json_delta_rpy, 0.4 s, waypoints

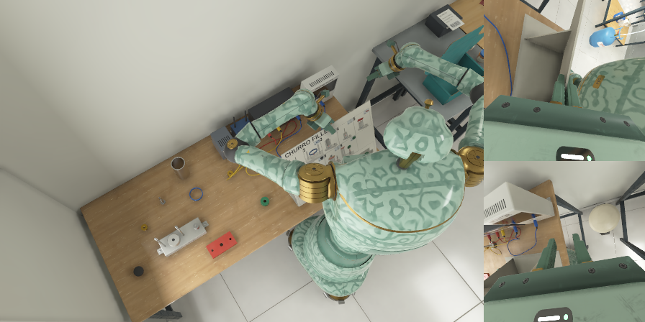R 569 -126 196, 20 41 -89, 42 -85 -30, 32. L 319 104 241, -22 -57 -79, -77 -40 50, 3. Base. Camera -342 442 1624, 38 1 -92, -9 -99 -5

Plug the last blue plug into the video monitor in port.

{"right": {"position": {"x": -0.2, "y": -0.1, "z": 0.2}}, "left": {"position": {"x": 51.1, "y": 25.5, "z": 0.5}, "rotation": {"roll": 0.5, "pitch": -0.1, "yaw": 0.3}, "grip": 0.00}, "base": {"forward": 0.4, "left": 0.1, "turn_left": 0.0}}
